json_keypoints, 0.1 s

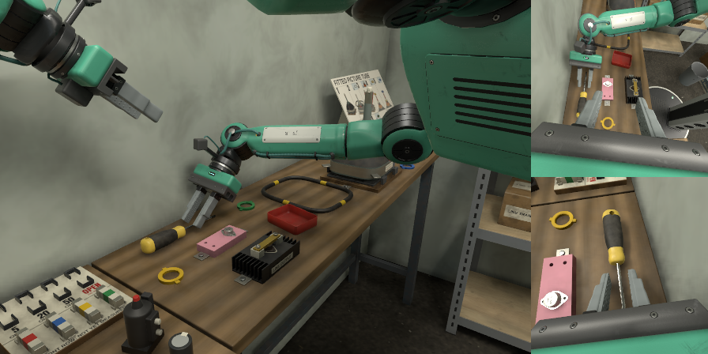R 611 204 25, -18 69 -70, 94 33 8, 26. L 477 325 301, 11 -74 -66, -98 -20 6, 50. Camera -116 491 414, 78 -51 -35, -55 -83 0
{"right": {"points": [633.6, 121.8, 109.0, 589.7, 196.6, 22.9, 633.2, 211.9, 26.5]}, "left": {"points": [463.6, 413.7, 380.2, 442.2, 317.8, 302.9, 511.0, 331.7, 298.6]}}

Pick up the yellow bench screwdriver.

{"right": {"points": [631.6, 126.9, 103.5, 587.9, 201.8, 17.3, 631.5, 217.1, 21.0]}, "left": {"points": [463.7, 413.5, 380.3, 442.2, 317.6, 303.0, 511.1, 331.5, 298.7]}}
